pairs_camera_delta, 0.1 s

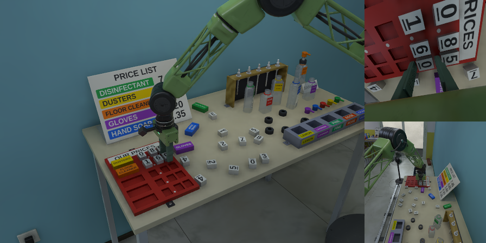R -58 131 1124, 2 85 52, -49 -45 75, 43. Base. Camera 1540, -2 -85 -52

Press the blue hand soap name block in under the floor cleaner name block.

position x=+4 y=-23 z=-4 rotation rx=+0.0 ry=-1.1 rz=-0.6
